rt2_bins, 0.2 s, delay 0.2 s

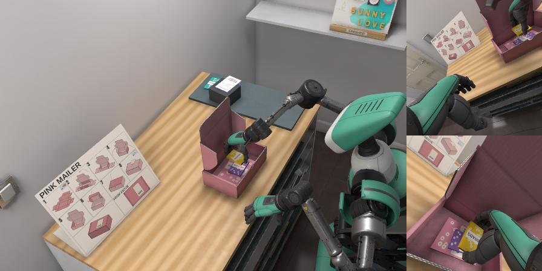R 616 58 957, 0 -1 -100, 94 -35 0, 70, tips 15 6 125, 21 91 125, 4 90 125, -12 90 122, -27 86 110. L 442 367 1017, 0 0 -100, -100 8 0, 77, tips 15 -1 125, 21 -93 126, 4 -93 125, -12 -93 121, -28 -95 107. Base. Camera 310 1164 2173, 27 -68 -69, -95 -29 -8

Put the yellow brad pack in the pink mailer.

0 129 129 113 129 127 128 110 128 128 128 128 128 128 128 128 128 128 128 128 128 128 128 128 128 128 128 128 128 50 128 128 128 128 128 128 128 128 128 128 128 128 128 128 128 128 128 128
